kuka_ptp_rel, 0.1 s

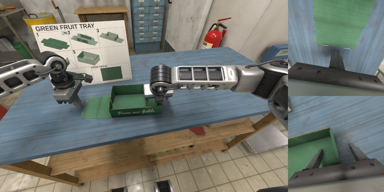R joints 76 34 -91 111 -130 88 -97, 470 -117 20, 43 -11 -90, -9 -99 8, 83. L joints 73 47 -78 93 -100 91 -51, 467 237 18, -4 0 -100, -99 10 4, 0. Torso joints 359. Base. Head -7 47. Camera 118 -10 413, 68 -9 -73, -13 -99 0

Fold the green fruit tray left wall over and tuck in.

R: GRIP(83.7)
L: PTP_REL {A1 -0.36, A2 -0.44, A3 -0.18, A4 -0.40, A5 -0.35, A6 -0.43, A7 0.06}
